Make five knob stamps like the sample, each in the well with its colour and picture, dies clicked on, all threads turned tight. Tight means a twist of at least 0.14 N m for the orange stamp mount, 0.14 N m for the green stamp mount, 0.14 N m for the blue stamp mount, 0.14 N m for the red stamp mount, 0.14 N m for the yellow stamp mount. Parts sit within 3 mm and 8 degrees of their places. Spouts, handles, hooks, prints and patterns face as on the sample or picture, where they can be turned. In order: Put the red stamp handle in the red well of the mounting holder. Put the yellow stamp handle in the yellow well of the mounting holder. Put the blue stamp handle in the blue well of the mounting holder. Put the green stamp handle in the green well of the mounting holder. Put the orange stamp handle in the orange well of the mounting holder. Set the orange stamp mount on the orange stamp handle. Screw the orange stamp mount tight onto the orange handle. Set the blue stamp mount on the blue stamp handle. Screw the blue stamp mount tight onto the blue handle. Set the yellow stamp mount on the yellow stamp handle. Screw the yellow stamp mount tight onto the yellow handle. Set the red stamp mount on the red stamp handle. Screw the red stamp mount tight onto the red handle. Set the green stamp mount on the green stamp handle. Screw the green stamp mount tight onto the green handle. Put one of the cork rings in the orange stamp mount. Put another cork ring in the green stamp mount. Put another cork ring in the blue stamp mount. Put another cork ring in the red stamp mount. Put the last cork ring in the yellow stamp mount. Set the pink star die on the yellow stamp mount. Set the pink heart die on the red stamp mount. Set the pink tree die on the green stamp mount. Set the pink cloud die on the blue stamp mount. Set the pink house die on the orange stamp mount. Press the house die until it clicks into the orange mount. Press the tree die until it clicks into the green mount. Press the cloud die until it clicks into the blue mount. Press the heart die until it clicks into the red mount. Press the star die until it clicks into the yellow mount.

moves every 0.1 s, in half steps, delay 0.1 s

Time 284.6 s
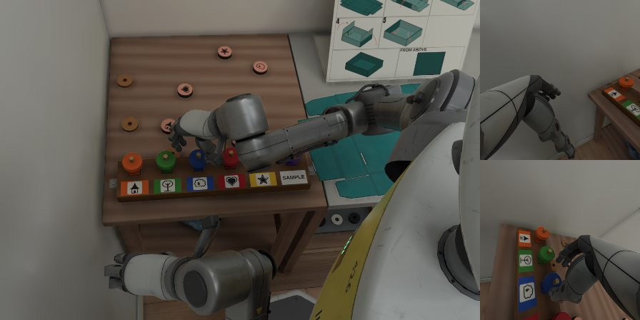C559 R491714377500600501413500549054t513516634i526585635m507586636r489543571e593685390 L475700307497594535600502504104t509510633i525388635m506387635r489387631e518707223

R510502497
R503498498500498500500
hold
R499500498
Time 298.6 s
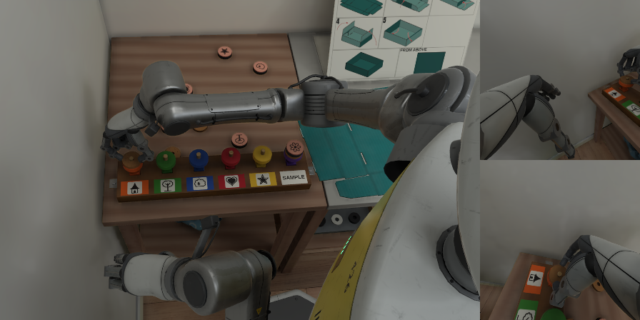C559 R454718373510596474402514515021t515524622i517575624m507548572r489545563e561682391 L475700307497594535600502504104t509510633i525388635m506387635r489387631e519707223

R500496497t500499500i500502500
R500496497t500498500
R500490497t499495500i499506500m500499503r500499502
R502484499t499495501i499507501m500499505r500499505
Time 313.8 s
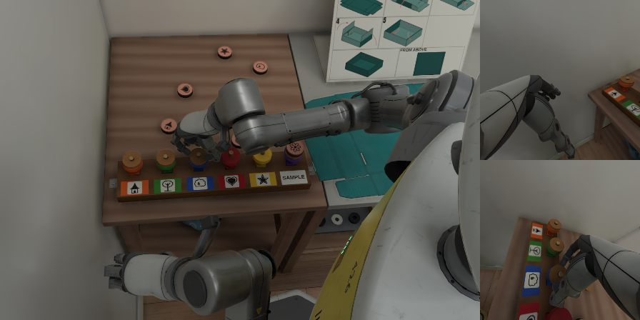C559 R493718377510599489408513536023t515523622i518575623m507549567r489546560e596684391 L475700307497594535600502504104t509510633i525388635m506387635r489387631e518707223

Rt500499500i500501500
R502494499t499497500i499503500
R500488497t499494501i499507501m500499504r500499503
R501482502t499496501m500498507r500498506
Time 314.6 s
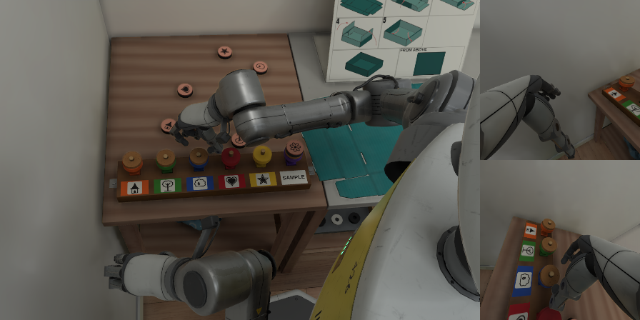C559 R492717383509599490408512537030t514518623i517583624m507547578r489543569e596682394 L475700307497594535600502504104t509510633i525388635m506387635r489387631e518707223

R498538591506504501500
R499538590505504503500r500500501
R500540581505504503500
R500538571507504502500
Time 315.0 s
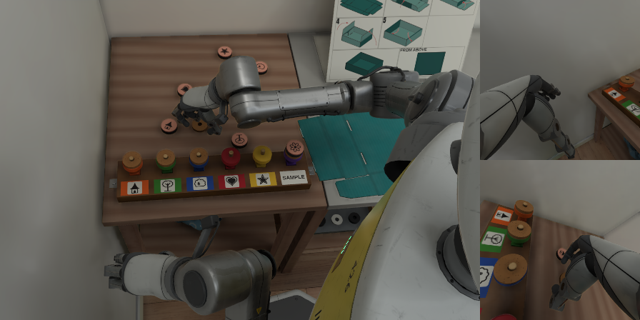C559 R492725402508599493409510540031t514518623i517583624m507547580r489543571e599678397 L475700307497594535600502504104t509510633i525388635m506387635r489387631e518707223

R500532551
R500526533506504501500
R501516514
hold
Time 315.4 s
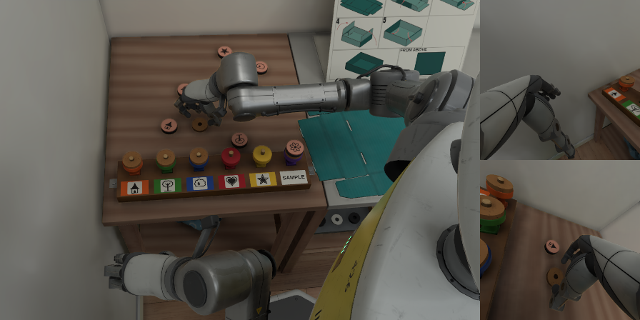C559 R492732412508600496410509543031t514518623i517583624m507547580r489543571e599678397 L475700307497594535600502504104t509510633i525388635m506387635r489387631e518707223

R500498497501500502500
hold
hold
R500512497
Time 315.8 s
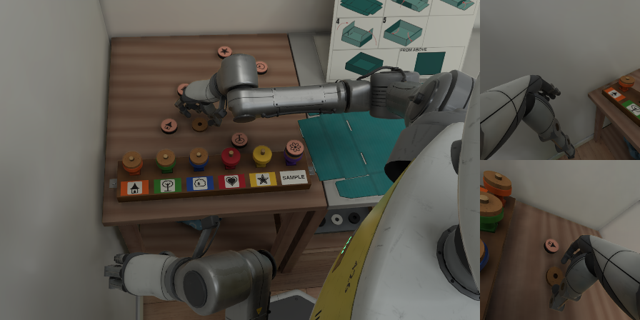C559 R492732412507600496410508543031t514518623i517583624m507547580r489543571e599678396 L475700307497594535600502504104t509510633i525388635m506387635r489387631e518707223

R502524499
R502530499
R502524499
R500514497
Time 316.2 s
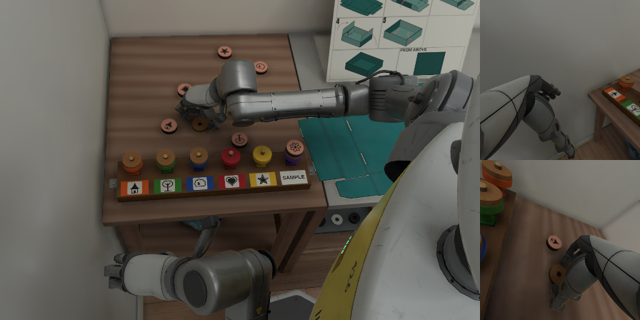C559 R492737413507600497410508543030t514518623i517583623m507547580r489543571e599680395 L475700307497594535600502504104t509510633i525388635m506387635r489387631e518707223

hold
Ri500501502
Ri500502502
Rt500501499i500499501
R502504496500498497500t501504499i500495501
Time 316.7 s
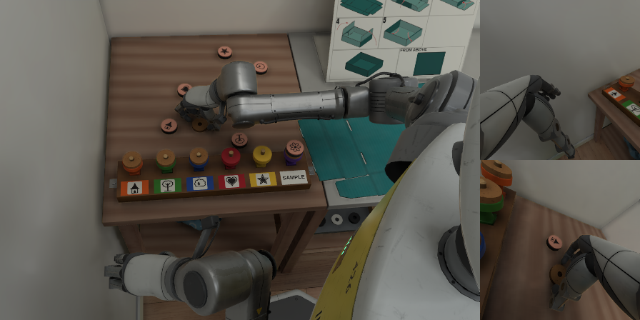C559 R492737413506600497410507543030t514518623i517582623m507547580r489543571e599680394 L475700307497594535600502504104t509510633i525388635m506387635r489387631e518707223

hold
Rt501504499
R505504496t500502500i500495501
hold
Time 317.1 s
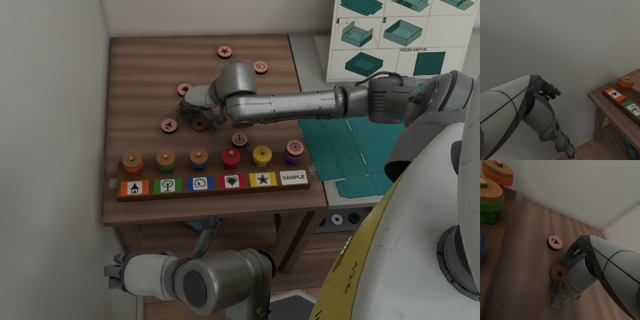C559 R491737413506600497410507542023t515523622i517578623m507547580r489543571e599680395 L475700307497594535600502504104t509510633i525388635m506387635r489387631e518707223

Rt501504500i501495500
Rt500501500i500499500
Rt500503499i500496499m500500499r500500499
Rt500504499i501495499m500500497r500500497
R503504498t500505499m500500496
Rt500505499r500500497
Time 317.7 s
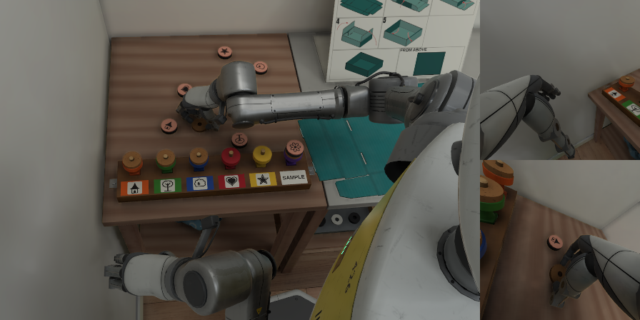C559 R492737413507600497410507542022t515523622i517576623m507547579r489543570e599680395 L475700307497594535600502504104t509510633i525388635m506387635r489387631e518707223

Rt500505500m500500497r500500497
R502496496t500504500m500500497r500501497
R502488496
R502478499
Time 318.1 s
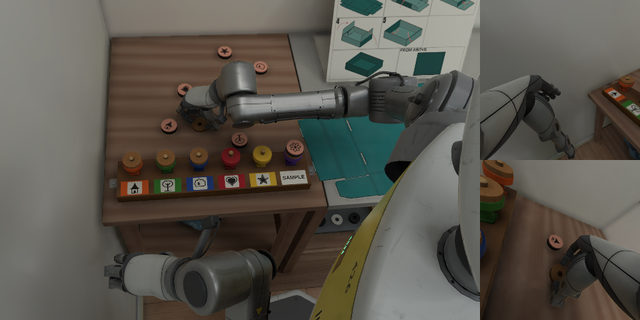C559 R492737412507600497410508542021t515524622i518575623m507547574r489544566e599680395 L475700307497594535600502504104t509510633i525388635m506387635r489387631e518707223

R502470496t500506499i500495499m500501499r500501499
R509462485t500507499i500494499m500501498r500501498
R518456471497500500500t501508498m500501497
R528450452t501509498i501492498m500500497r500501497
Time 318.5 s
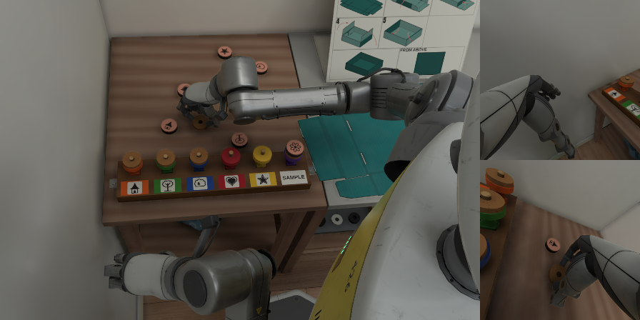C559 R492732412507600497410508542021t515524623i517574623m507547573r489545564e600679396 L475700307497594535600502504104t509510633i525388635m506387635r489387631e518707223

R536448439496500498500
R541446432t501510498m500501498r500501498
R541446429498500497500
R541450429496498495500
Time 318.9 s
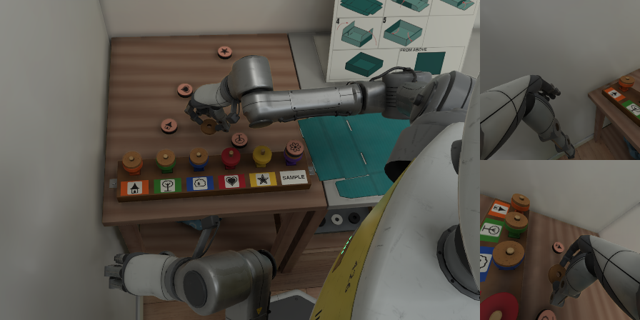C559 R499722400508600495410509542021t515524623i517574623m507548570r489546561e606677396 L475700307497594535600502504104t509510633i525388635m506387635r489387631e518707223

R541452429495498497500e521490501
R539456433
R537462440496500498500
R530474451
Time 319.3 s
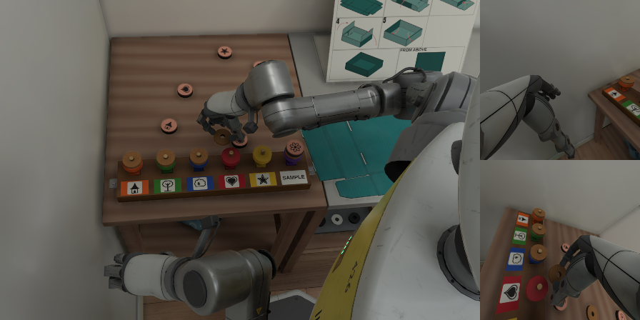C559 R508711385509599493410511541021t515524623i517574623m507549569r489546561e613676394 L475700307497594535600502504104t509510633i525388635m506387635r489387631e518707223

R520486464496498495500
R511496479
R504498492499500498500
hold
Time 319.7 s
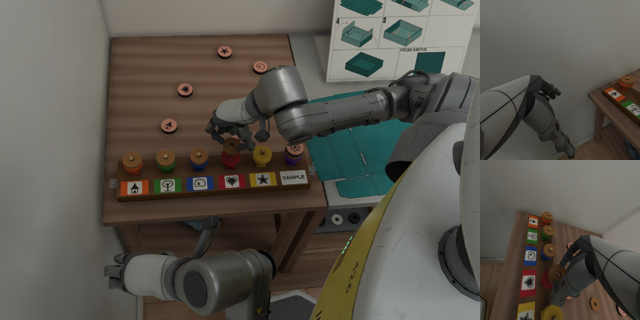C559 R512709379511599491410513541021t515524623i517574623m507549569r489546561e613676394 L475700307497594535600502504104t509510633i525388635m506387635r489387631e518707223

hold
R500512500
R498526501
R498528501
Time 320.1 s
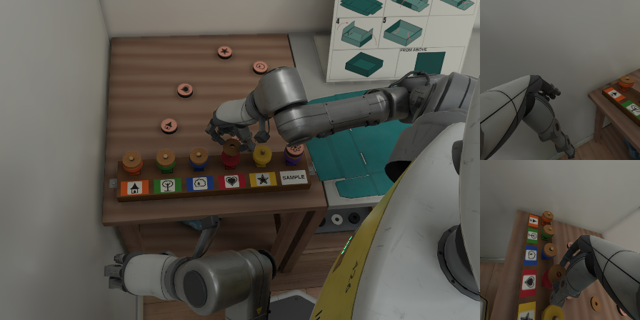C559 R512710379511599491410513541021t515524623i517574623m507549569r489546561e613677393 L475700307497594535600502504104t509510633i525388635m506387635r489387631e518707223

R500520500
R502518499
R500516497
R500518497
